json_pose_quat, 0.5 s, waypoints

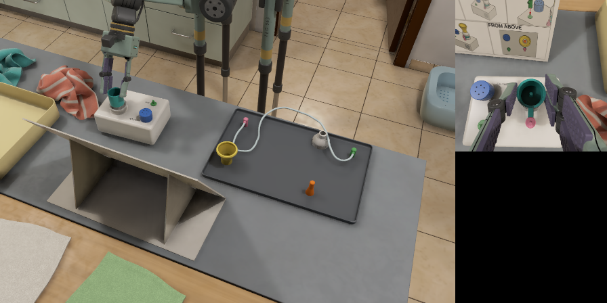R 701 -91 148, 59 7 -81, 13 -99 0, 38. Camera 1402 551 938, -60 -26 -76, -41 91 2
{"arm": {"position": [0.701, -0.091, 0.148], "rotation": [0.019, -0.949, -0.060, -0.310], "gripper": 0.038}}

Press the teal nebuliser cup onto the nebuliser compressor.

{"arm": {"position": [0.700, -0.092, 0.137], "gripper": 0.029}}
